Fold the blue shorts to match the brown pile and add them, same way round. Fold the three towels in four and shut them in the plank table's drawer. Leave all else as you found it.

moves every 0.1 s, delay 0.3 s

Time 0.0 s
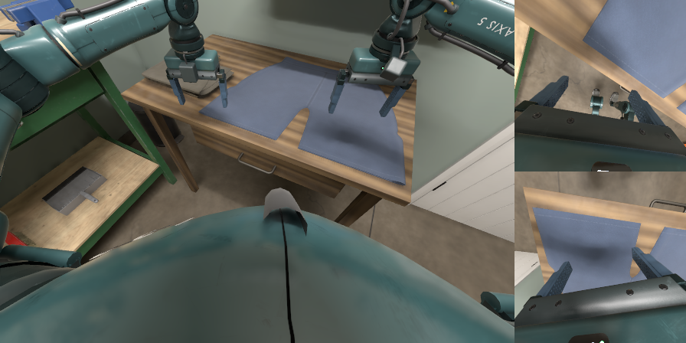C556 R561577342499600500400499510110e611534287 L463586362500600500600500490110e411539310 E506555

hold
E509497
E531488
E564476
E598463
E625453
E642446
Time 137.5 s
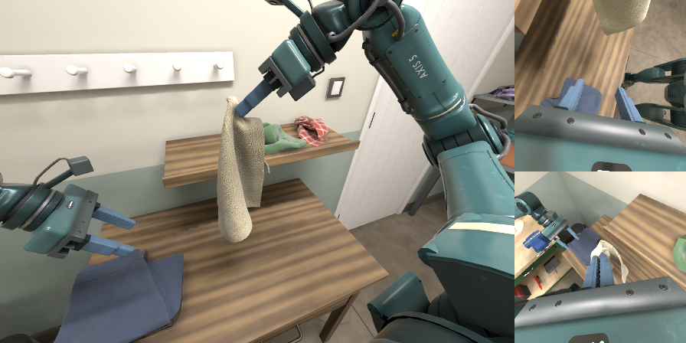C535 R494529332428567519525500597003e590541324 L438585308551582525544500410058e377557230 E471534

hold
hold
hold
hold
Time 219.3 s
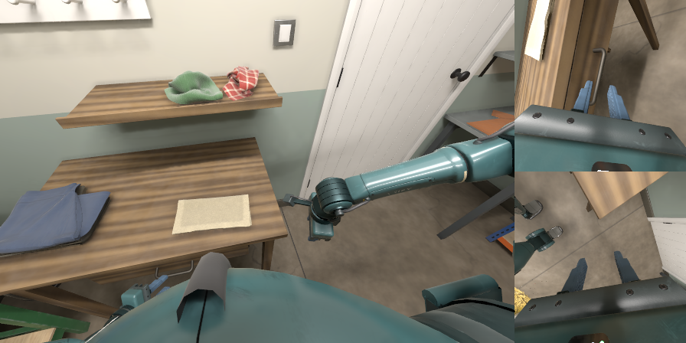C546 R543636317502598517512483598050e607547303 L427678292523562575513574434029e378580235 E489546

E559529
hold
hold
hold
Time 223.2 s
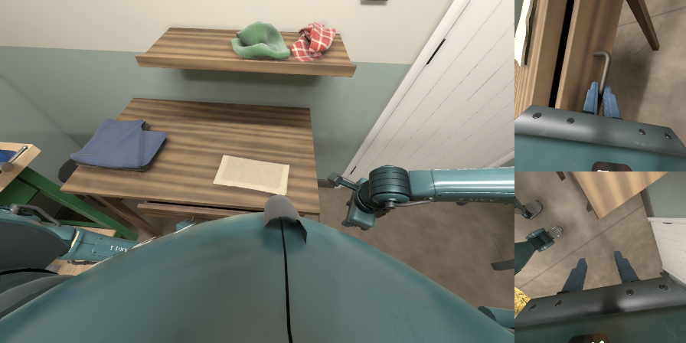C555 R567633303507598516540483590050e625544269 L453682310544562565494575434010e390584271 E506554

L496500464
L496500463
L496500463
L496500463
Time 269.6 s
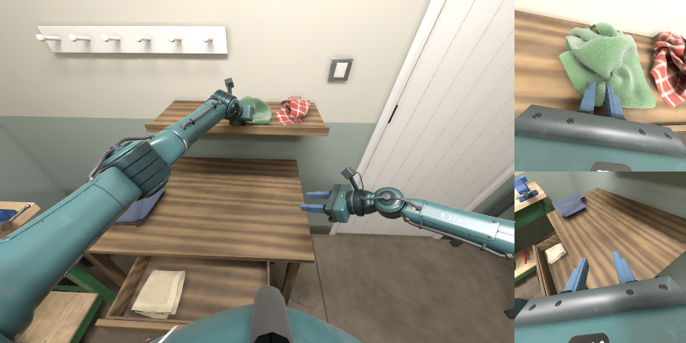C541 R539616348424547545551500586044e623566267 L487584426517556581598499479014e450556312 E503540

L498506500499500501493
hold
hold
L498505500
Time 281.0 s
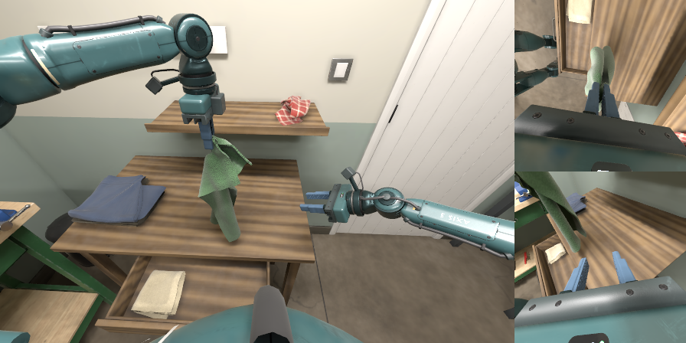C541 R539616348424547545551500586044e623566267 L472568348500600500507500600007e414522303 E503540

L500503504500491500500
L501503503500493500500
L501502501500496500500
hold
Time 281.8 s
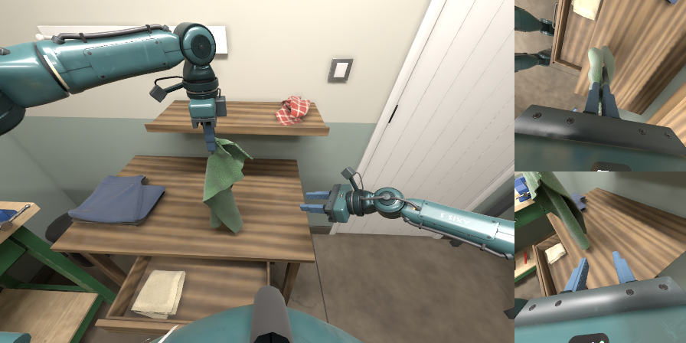C541 R539616348424547545551500586044e623566267 L472570350500600500488500599007e415522303 E503540

hold
hold
hold
hold
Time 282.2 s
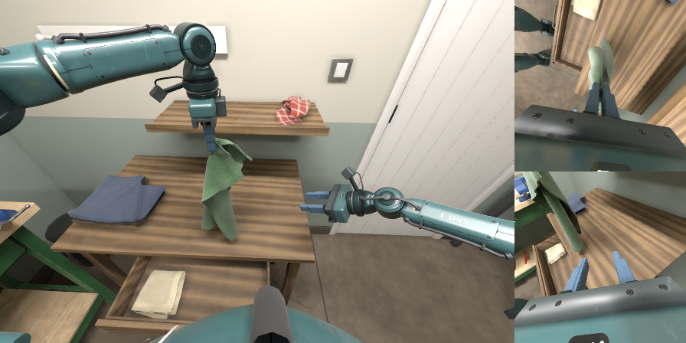C541 R539616348424547545551500586044e623566267 L472570350500600500488500599007e415522303 E503540

hold
hold
L500500500500499500500
hold
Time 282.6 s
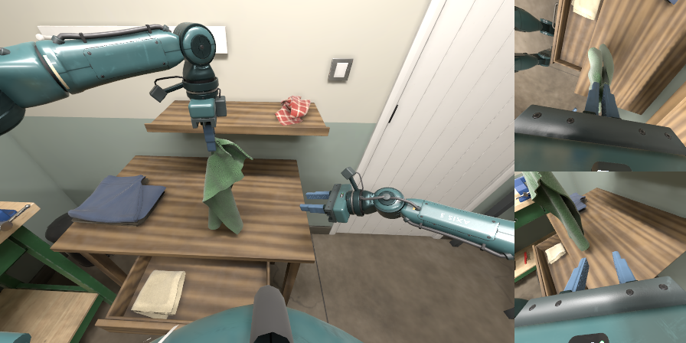C541 R539616348424547545551500586044e623566267 L472570350500600500488500599007e415522303 E503540

hold
hold
hold
hold
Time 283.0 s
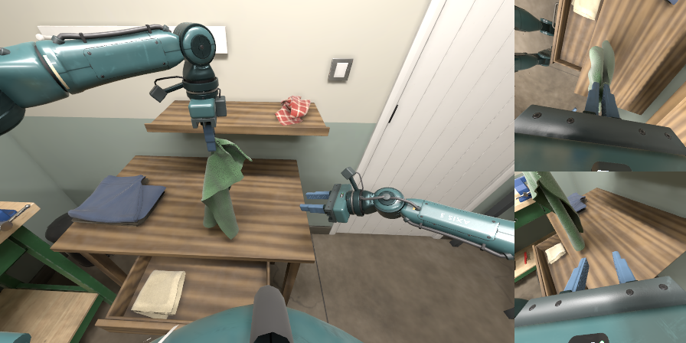C541 R539616348424547545551500586044e623566267 L472570350500600500488500599007e415522303 E503540

hold
hold
hold
hold
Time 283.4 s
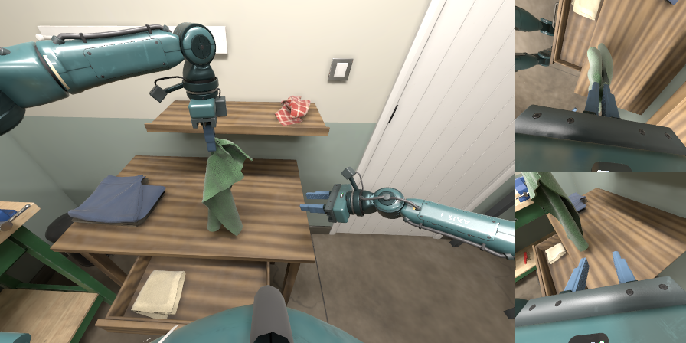C541 R539616348424547545551500586044e623566267 L472570350500600500488500599007e415522303 E503540

hold
hold
hold
hold
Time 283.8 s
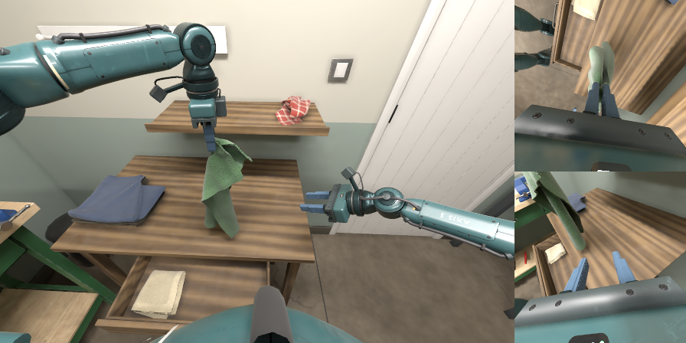C541 R539616348424547545551500586044e623566267 L472570350500600500488500599007e415522303 E503540

hold
hold
hold
hold
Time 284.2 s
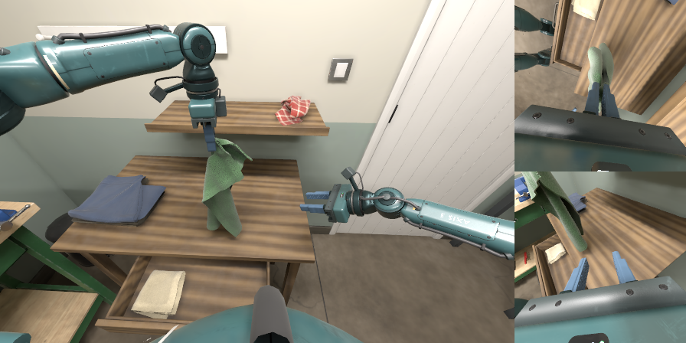C541 R539616348424547545551500586044e623566267 L472570350500600500488500599007e415522303 E503540

hold
hold
hold
hold
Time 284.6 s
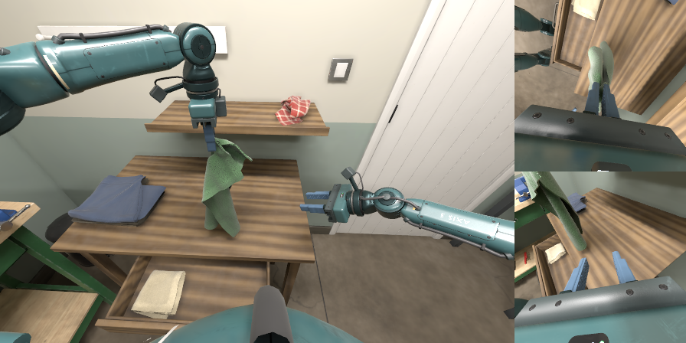C541 R539616348424547545551500586044e623566267 L472570350500600500488500599007e415522303 E503540

hold
hold
hold
hold
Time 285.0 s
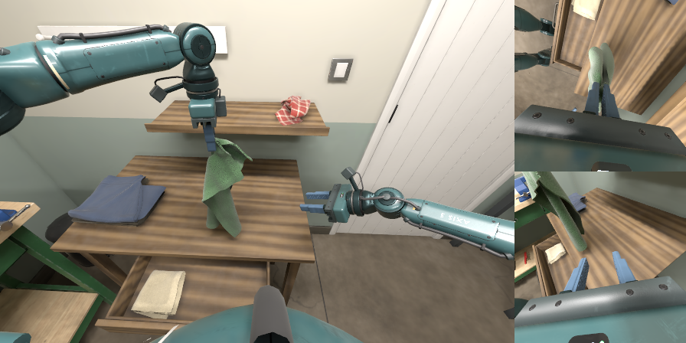C541 R539616348424547545551500586044e623566267 L472570350500600500488500599007e415522303 E503540

hold
hold
hold
hold
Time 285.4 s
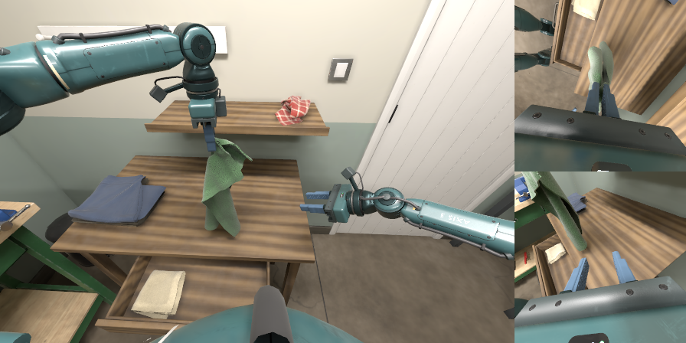C541 R539616348424547545551500586044e623566267 L472570350500600500488500599007e415522303 E503540

hold
hold
hold
hold
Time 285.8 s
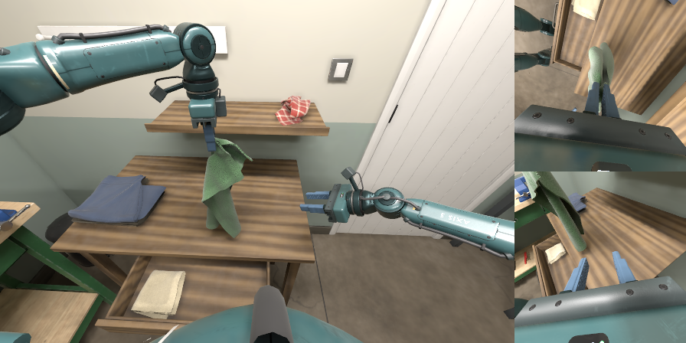C541 R539616348424547545551500586044e623566267 L472570350500600500488500599007e415522303 E503540

hold
hold
hold
hold
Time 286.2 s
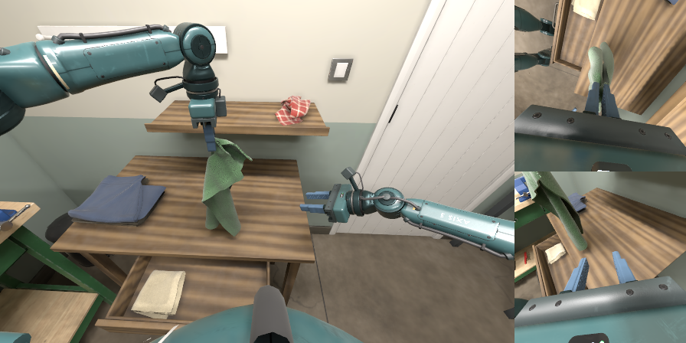C541 R539616348424547545551500586044e623566267 L472570350500600500488500599007e415522303 E503540

hold
hold
hold
hold
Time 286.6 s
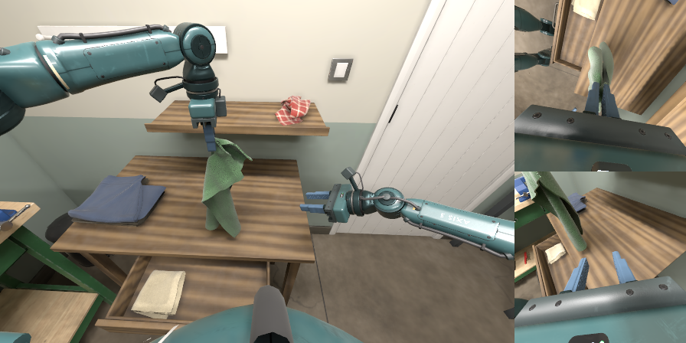C541 R539616348424547545551500586044e623566267 L472570350500600500488500599007e415522303 E503540

hold
R494489500501497502500
R487478500501495504500
R482469501502493505500
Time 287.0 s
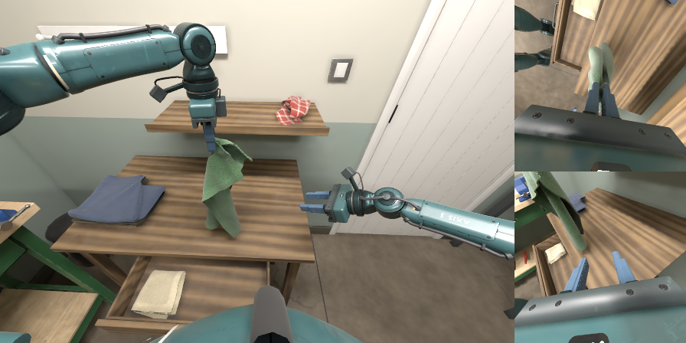C541 R539616348424547545551500586044e623566267 L472570350500600500488500599007e415522303 E503540

R480465501502492505497
R478462501502491505500
R477461501502491505500
R478461501502492505500
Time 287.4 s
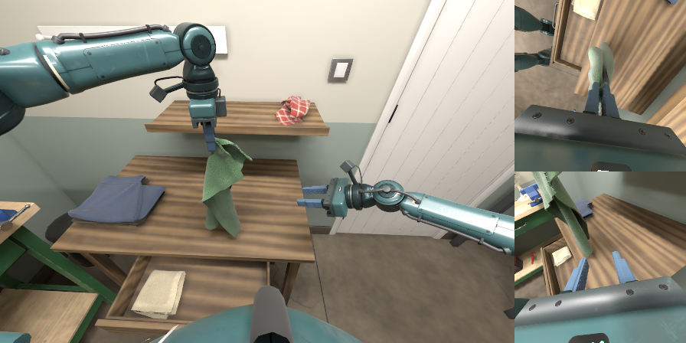C541 R533606348419542540544500590044e622566269 L472570350500600500488500599007e415522303 E503540

R479463500502492505500
R481467500502492505500
R485474500502494504500
R492485500501497503500
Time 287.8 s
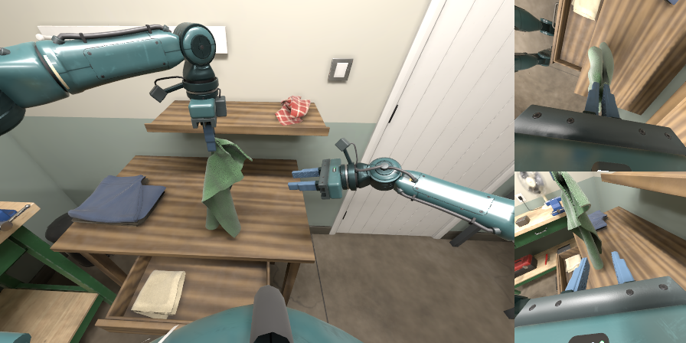C541 R524590348412535530533501595041e619564274 L472570350500600500488500599007e415522303 E503540

R497495500
hold
R500500500
hold
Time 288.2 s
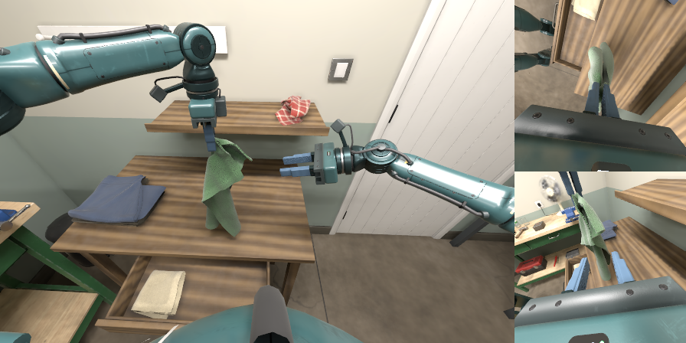C541 R519581348408530524525500597041e617564277 L472570350500600500488500599007e415522303 E503540

hold
R493505500500498501496
R486510500501495503493
R480514500501493505500
R477514500501493506496
